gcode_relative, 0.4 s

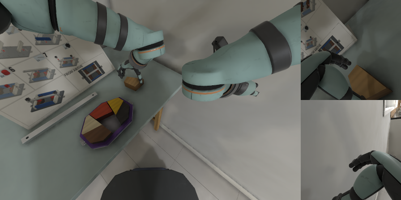R 430 -270 138, 70 -43 -58, -53 -85 0, 67, tips 12 -1 105, 18 79 106, 4 79 105. L 549 73 48, 0 1 -100, -45 -89 -1, 81, tips 13 8 104, 17 -87 105, 3 -87 105. Base. Camera 207 -2 368, 57 -2 -82, -2 -100 1

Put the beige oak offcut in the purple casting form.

T1 G91 G1 X0.0 Y0.0 Z0.0 A0.0 B0.0 C0.0 S66.8
T2 G91 G1 X-0.4 Y0.8 Z-13.4
